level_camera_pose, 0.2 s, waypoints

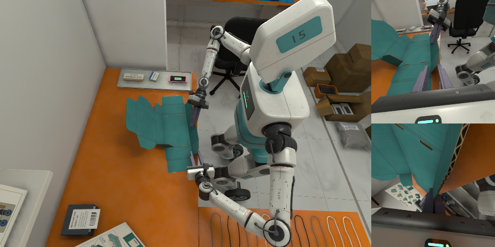R 95 1008 635, -23 50 -84, 82 56 11, 3. L 105 1008 454, -12 46 88, 99 0 14, 30. Base. Camera 1793, 5 84 54, 100 -5 0
R524752409477550416582556511003 L526752363488546588599500514030 B500500500

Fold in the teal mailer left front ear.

R524752409477550416582556511000 L519748366488547588599500514030
